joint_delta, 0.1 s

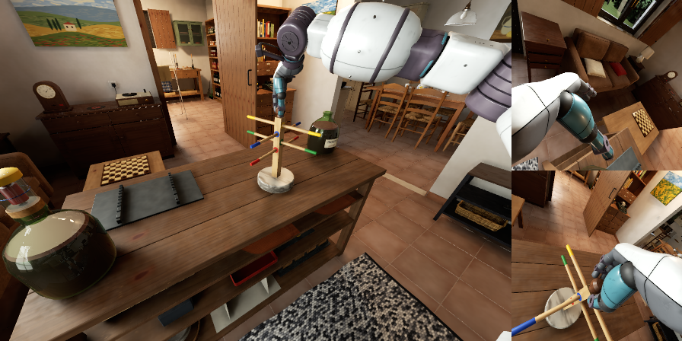R joints 151 59 -103 92 73 -82 59, 832 -431 340, -2 -1 -100, 89 -46 -1, 41, tips 21 27 153, 33 89 154, 9 88 155. L joints 56 53 24 127 43 -105 112, 649 532 359, 78 -37 -51, -23 -92 31, 119, tips 21 14 152, 30 -130 154, 6 -130 154. Torso joints 334. Base. Camera 244 -39 523, 75 -37 -55, -44 -90 0

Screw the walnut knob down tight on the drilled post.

R481537530484598606239499t500500500i500501500m500500500 L500500499500499500500500i500500500m500500500 B500500500
